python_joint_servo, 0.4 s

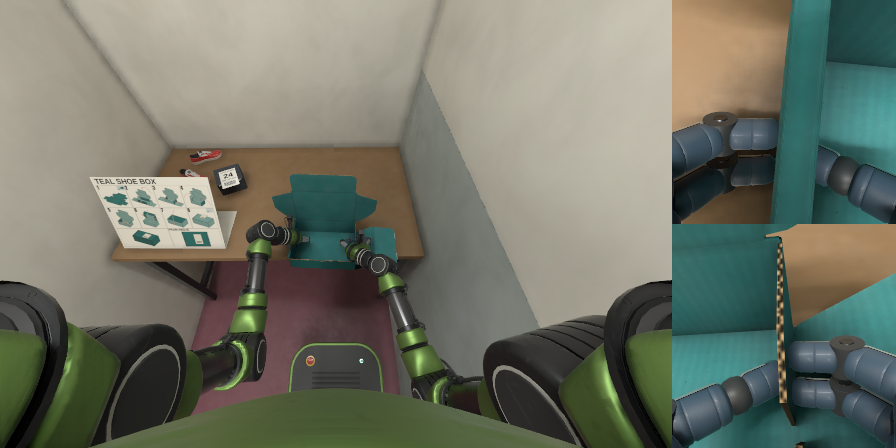R joints -13 -11 98 52 -40 56, 557 -75 44, 80 3 -60, 0 -100 -4, 0, tips 0 -6 129, 12 10 130, -12 10 130. L joints 3 2 92 42 -78 73, 565 168 18, 42 0 -91, -4 -100 -1, 4, tips 0 12 128, 12 -10 128, -12 -10 129. Torso joints 665. Base. Head 0 57. Camera 100 0 858, 54 0 -84, 0 -100 0
right.servo_j([-0.229, -0.188, 1.705, 0.906, -0.699, 0.986])
right.gripper.move(0.000)
right.move_thumb(0.000, -0.006, 0.129)
right.move_index(0.012, 0.010, 0.130)
right.move_middle(-0.012, 0.010, 0.130)
left.servo_j([0.047, 0.035, 1.613, 0.737, -1.361, 1.273])
left.gripper.move(0.004)
left.move_thumb(0.000, 0.012, 0.128)
left.move_index(0.012, -0.010, 0.128)
left.move_middle(-0.012, -0.010, 0.129)
torso.move(0.665)
base.move(0.000, 0.000, 0.000)
head.move(0.000, 0.996)

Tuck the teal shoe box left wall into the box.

right.servo_j([-0.232, -0.191, 1.693, 0.927, -0.680, 0.954])
right.move_thumb(0.000, 0.002, 0.124)
right.move_index(0.012, 0.004, 0.126)
right.move_middle(-0.012, 0.005, 0.129)
left.servo_j([0.043, 0.029, 1.563, 0.742, -1.317, 1.237])
left.gripper.move(0.000)
left.move_thumb(0.000, 0.007, 0.125)
left.move_index(0.012, -0.006, 0.127)
left.move_middle(-0.012, -0.008, 0.128)
torso.move(0.664)
